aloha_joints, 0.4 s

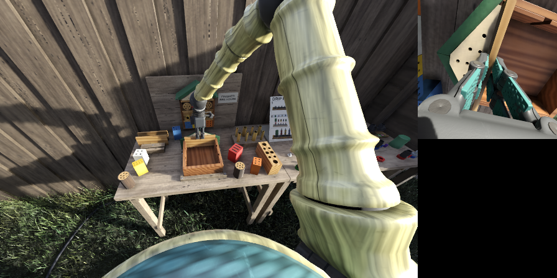R joints 134 7 16 99 -25 -40 124, 768 -143 115, -1 1 -100, -99 15 1, 9. Torso joints 663. Base. Camera 131 -23 668, 72 -20 -67, -27 -96 0
[2.341, 0.130, 0.273, 1.735, -0.435, -0.693, 2.168, 0.08, 0.663, 0.000, 0.000, 0.000]

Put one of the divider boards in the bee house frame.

[2.340, 0.130, 0.272, 1.734, -0.434, -0.692, 2.167, 0.22, 0.663, 0.000, 0.000, 0.000]
